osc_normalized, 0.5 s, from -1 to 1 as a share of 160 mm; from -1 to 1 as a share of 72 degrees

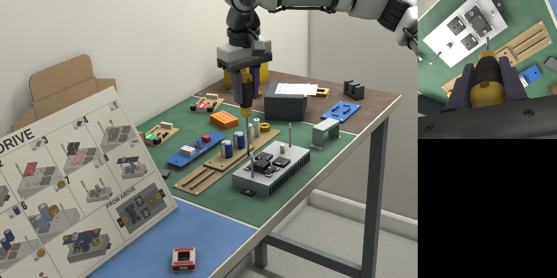R 655 235 214, 0 0 -100, -1 100 0, 31. Base. Camera -306 831 697, 79 -41 -46, -49 -87 -7

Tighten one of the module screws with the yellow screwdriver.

[-0.058, -0.020, -0.053, 0.000, -0.001, 0.021, 0.60, 0.000, 0.000, 0.000]
